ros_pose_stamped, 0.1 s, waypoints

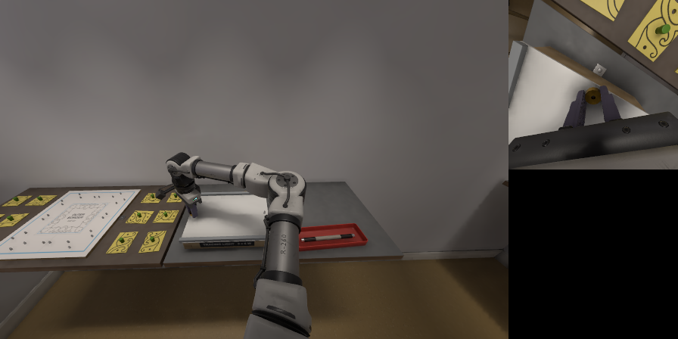R 736 255 78, -1 0 -100, 68 74 0, 24. Base. Camera 259 1 591, 84 1 -54, 1 -100 0
pose: {position: {x: 0.7363, y: 0.2553, z: 0.0776}, orientation: {x: -0.362, y: -0.932, z: -0.001, w: 0.003}}
gripper: {position: 0.0243}
base: {forward: 0.0000, left: 0.0000, turn_left: 0.000}

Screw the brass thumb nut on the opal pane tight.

pose: {position: {x: 0.7377, y: 0.2553, z: 0.0784}, orientation: {x: -0.652, y: -0.758, z: -0.002, w: 0.002}}
gripper: {position: 0.0353}
base: {forward: -0.0003, left: -0.0001, turn_left: -0.001}
